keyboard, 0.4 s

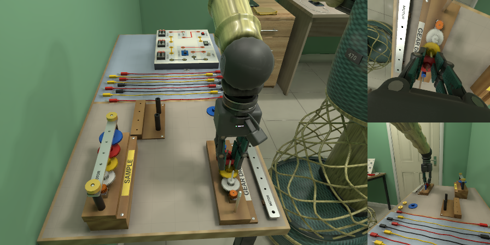R 107 422 374, 0 100 0, -100 0 -6, 24. Camera 499, 0 65 76, 100 -1 0

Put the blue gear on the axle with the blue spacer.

> r17
